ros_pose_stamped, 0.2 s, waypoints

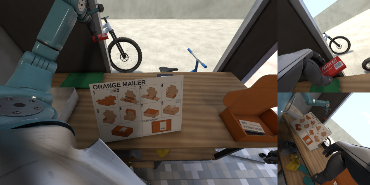R 396 -240 202, 12 27 -96, 40 87 29, 73, tips 15 3 124, 21 91 125, 4 91 126. L 492 636 347, 25 3 -97, -43 -89 -14, 40, tips 15 -19 124, 22 -73 125, 4 -75 126. Base. Head 38 46. Camera 135 50 555, 55 43 -72, 61 -79 0
right_pose: {position: {x: 0.3961, y: -0.2399, z: 0.2020}, orientation: {x: 0.214, y: 0.965, z: 0.145, w: 0.031}}
right_gripper: {position: 0.0735}
right_thumb: {thumb_x: 0.0151, thumb_y: 0.0025, thumb_z: 0.1244}
right_index: {index_x: 0.0213, index_y: 0.0913, index_z: 0.1249}
right_middle: {middle_x: 0.0042, middle_y: 0.0908, middle_z: 0.1258}
left_pose: {position: {x: 0.4924, y: 0.6358, z: 0.3469}, orientation: {x: -0.965, y: 0.229, z: -0.121, w: 0.043}}
left_gripper: {position: 0.0403}
left_thumb: {thumb_x: 0.0155, thumb_y: -0.0186, thumb_z: 0.1243}
left_index: {index_x: 0.0215, index_y: -0.0733, index_z: 0.1254}
left_middle: {middle_x: 0.0042, middle_y: -0.0745, middle_z: 0.1257}
base: {forward: 0.0000, left: 0.0000, turn_left: 0.000}
head: {pan: 0.661, tilt: 0.805}

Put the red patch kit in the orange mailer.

right_pose: {position: {x: 0.3967, y: -0.2403, z: 0.2017}, orientation: {x: 0.215, y: 0.965, z: 0.148, w: 0.029}}
right_gripper: {position: 0.0725}
right_thumb: {thumb_x: 0.0152, thumb_y: 0.0025, thumb_z: 0.1244}
right_index: {index_x: 0.0209, index_y: 0.0906, index_z: 0.1251}
right_middle: {middle_x: 0.0042, middle_y: 0.0909, middle_z: 0.1258}
left_pose: {position: {x: 0.4915, y: 0.6357, z: 0.3468}, orientation: {x: -0.966, y: 0.224, z: -0.123, w: 0.045}}
left_gripper: {position: 0.0261}
left_thumb: {thumb_x: 0.0164, thumb_y: -0.0290, thumb_z: 0.1227}
left_index: {index_x: 0.0213, index_y: -0.0677, index_z: 0.1245}
left_middle: {middle_x: 0.0042, middle_y: -0.0712, middle_z: 0.1247}
base: {forward: 0.0243, left: -0.0824, turn_left: 0.085}
head: {pan: 0.658, tilt: 0.805}
